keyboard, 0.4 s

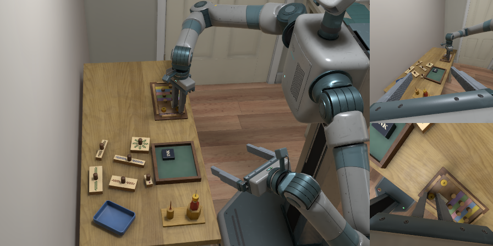R 47 1278 1437, -1 100 0, -65 0 76, 28. L 199 992 896, -55 40 73, 78 -5 62, 128. Base. Camera 1319, 4 69 72, 100 -6 0

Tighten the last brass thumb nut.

R> q45
